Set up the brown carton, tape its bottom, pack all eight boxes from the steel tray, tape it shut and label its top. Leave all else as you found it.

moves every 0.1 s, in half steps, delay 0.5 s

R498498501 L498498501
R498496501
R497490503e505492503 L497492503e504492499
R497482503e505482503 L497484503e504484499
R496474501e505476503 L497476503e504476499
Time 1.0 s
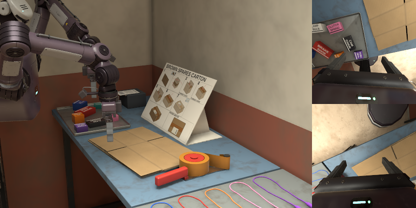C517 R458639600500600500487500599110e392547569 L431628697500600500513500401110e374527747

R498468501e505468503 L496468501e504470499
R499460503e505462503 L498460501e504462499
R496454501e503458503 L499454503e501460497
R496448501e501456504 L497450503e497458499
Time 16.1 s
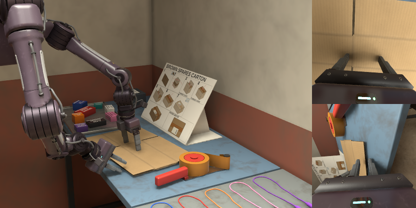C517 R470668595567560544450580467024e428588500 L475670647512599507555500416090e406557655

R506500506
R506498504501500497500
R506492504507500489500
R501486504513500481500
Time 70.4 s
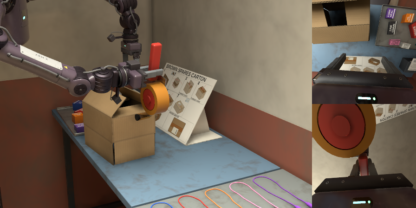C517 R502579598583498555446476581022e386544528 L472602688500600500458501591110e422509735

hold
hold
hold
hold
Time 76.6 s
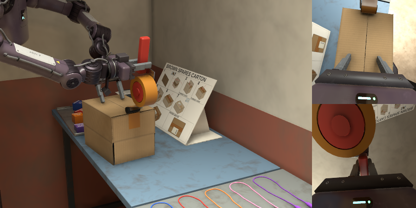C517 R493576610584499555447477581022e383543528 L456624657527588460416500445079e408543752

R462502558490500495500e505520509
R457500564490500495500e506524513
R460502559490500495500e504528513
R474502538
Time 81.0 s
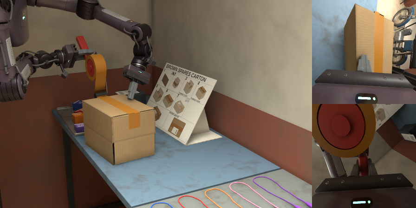C517 R429585710583499555463573557022e374593598 L472624662476582449422452459000e424536723

R503536495
R503528495
R504518492497500497500
R511502482503500501500
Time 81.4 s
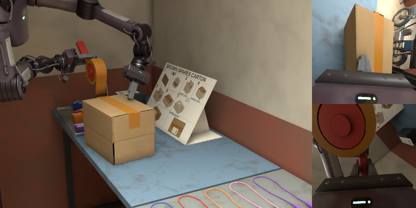C517 R429590709583499555464575555022e374593597 L472624662476582449422452459000e424536723

R518484471511502509500
R523474466516502512500
R522474464518500511500e516496465
R524476463518500511500e518494465
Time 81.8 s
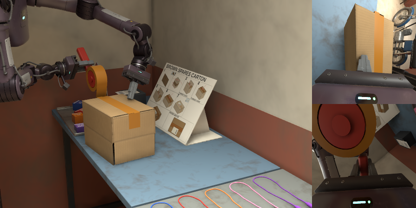C517 R429597709583499556464575556022e373593597 L472624662476582449422452459000e424536723

R524476463516500510500
R524478465516500510500
R523480466515500508500
R515486476508500504500
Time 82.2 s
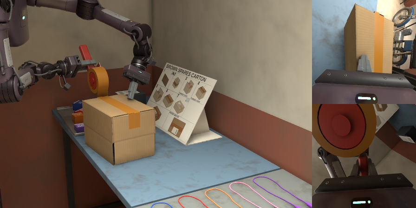C517 R433594704583499555458563565022e373593592 L472624662476582449422452459000e424536723

R510494486500502500500
R499502503492502494500
R486508521486500490500
R477510534483500487500
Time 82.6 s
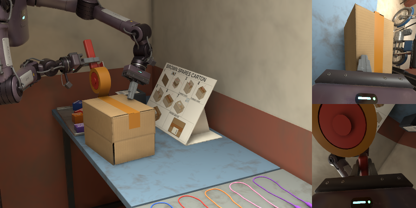C517 R437590697583499555451547574022e375592585 L472624662476582449422452459000e424536723

R473508540484500488500
R470506543482500491500 L493502504
R471502541482500489500 L493484504
R474478536481498487500 L497460503
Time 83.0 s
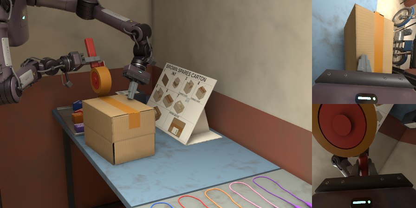C517 R437589696584499555451545575022e375592584 L472624662476582449422452459000e424536722

R476444529479498486500e511500534 L501438504
R479428521479500486500e515498533 L503434503500500500500
R486434515483500487500 L504446505
R492456507489500491500 L503466501
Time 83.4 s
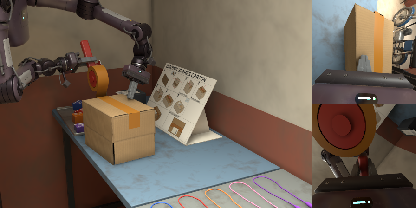C517 R432591705584499555456558568022e373593592 L472623663475583450422452459000e424535723

R496482501
R497494499
hold
hold
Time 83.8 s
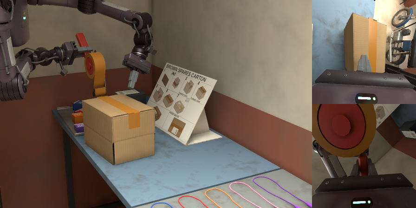C517 R428580711583500555462572558022e373593600 L474611664476583450423452459000e424530727

L496498499
R497498497
R498500494 L494498496
R498500494
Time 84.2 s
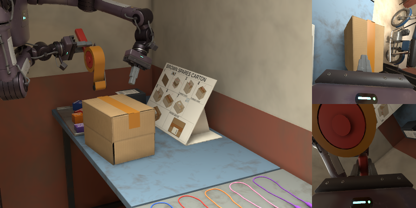C517 R428576712583500555463574556022e373593602 L474609664475583450423452459000e424528727

hold
R497498497
hold
R499498496
R512492477
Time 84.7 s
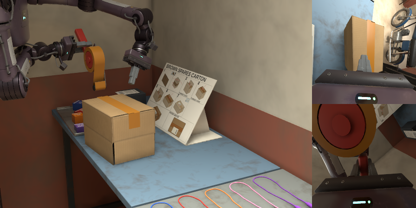C517 R428577712583500555463574556022e373593602 L474608664475583450423452459000e424528727

R530484450
R548478426
R559474410
R552474418e542480421
R539478437e537480438
R523488466
